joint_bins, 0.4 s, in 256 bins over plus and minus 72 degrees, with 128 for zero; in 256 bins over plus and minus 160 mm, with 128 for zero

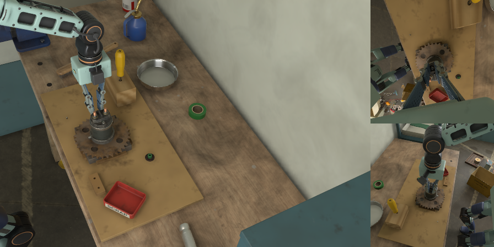R joints -28 17 -17 106 2 59 -83, 462 89 148, -1 -5 -100, 100 5 -2, 16. Torso joints 356. Camera 225 -786 1125, 35 55 -76, 89 -46 8

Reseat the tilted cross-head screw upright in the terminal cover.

128 128 128 128 128 128 128 30 128
